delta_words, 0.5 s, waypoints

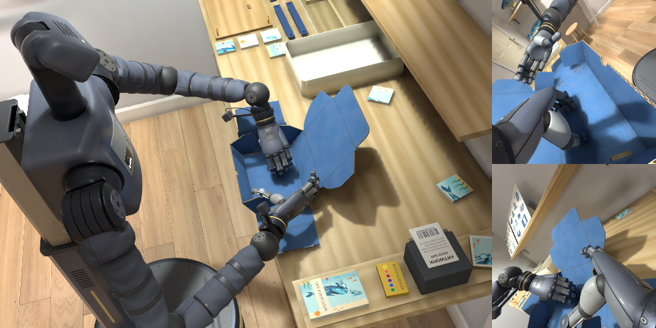R -47 1138 928, -24 14 96, 97 0 24, 96, tips 15 -36 106, 21 129 107, 4 130 108, -13 131 104, -31 125 83. L -76 1232 1066, 9 100 2, -23 1 97, 55, tips 15 -11 125, 21 -81 125, 4 -82 126, -13 -83 121, -27 -84 109. Base. Camera 2030, -10 75 66, 99 13 0

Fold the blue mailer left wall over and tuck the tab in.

R left 29 down 12 away 3 tipaway 0t500500500i500500500m500500500r500500500l500500500 L down 12 away 1 tipaway 0 close 2t501495501i500495501r500500501l500500500 B500500500
